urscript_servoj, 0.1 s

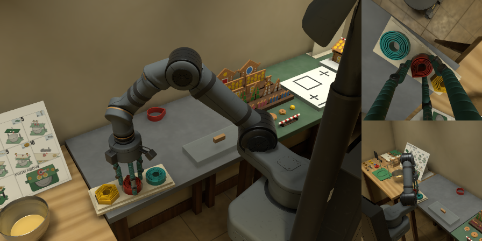R joints 9 -51 39 98 -14 50 -37, 508 233 40, 0 -1 -100, -91 41 0, 60. Torso joints 723. Base. Camera -233 677 944, 59 -53 -61, -68 -73 -2
servoj([0.1627, -0.8880, 0.6809, 1.7098, -0.2368, 0.8814, -0.6501])
rq_move(135)
set_torso([0.723])
set_base([0.000, 0.000, 0.0000])

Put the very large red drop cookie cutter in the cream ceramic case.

servoj([0.1607, -0.8863, 0.6823, 1.7063, -0.2375, 0.8837, -0.6505])
rq_move(116)
set_base([0.000, 0.000, -0.0001])
